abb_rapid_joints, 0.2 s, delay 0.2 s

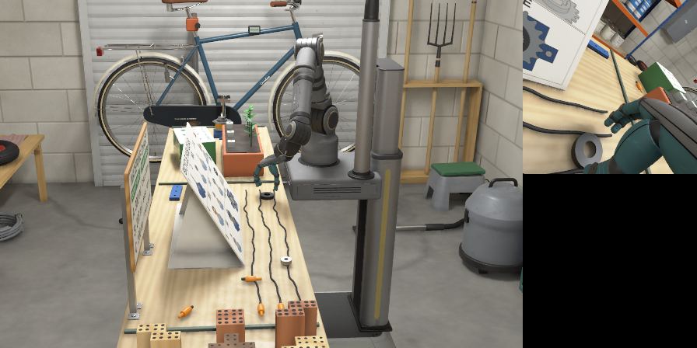R joints -46 16 25 124 -45 66 139, 262 254 42, 0 0 -100, 77 -64 0, 53, tips 13 7 104, 20 72 105, 5 72 105. Torso joints 522. Base. Camera 387 2122 766, -5 -94 -34, -100 6 0
MoveAbsJ [-46.1,15.6,25.5,123.9,-45.5,66.2,139.5], vmax, fine, tool0;
g_MoveTo 53.0;
Set_thumb [12.6,6.6,104.3];
Set_index [20.0,71.9,105.2];
Set_middle [5.2,72.3,105.0];
Set_torso [522.3];
Set_base [0.0,0.0,0.0];

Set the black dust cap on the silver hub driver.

MoveAbsJ [-47.2,20.3,24.3,124.3,-48.8,63.5,144.0], vmax, fine, tool0;
g_MoveTo 53.2;
Set_thumb [12.6,6.0,104.3];
Set_index [19.9,72.6,105.1];
Set_middle [5.2,72.5,105.1];
Set_base [0.0,0.1,0.0];
